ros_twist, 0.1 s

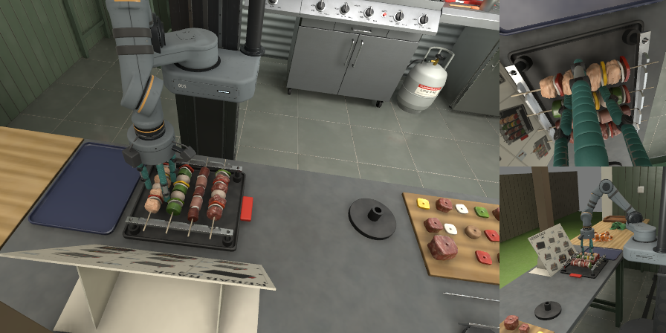R 462 -4 870, -1 0 -100, -85 -53 0, 63. Base. Camera 923 233 1499, -68 -1 -73, -12 99 9

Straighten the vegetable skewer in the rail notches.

twist: {linear: {x: 0.000, y: 0.000, z: 0.000}, angular: {x: 0.00, y: 0.00, z: 0.00}}
gripper: {position: 0.072}
cmd_vel: {linear: {x: 0.000, y: 0.000}, angular: {z: 0.00}}
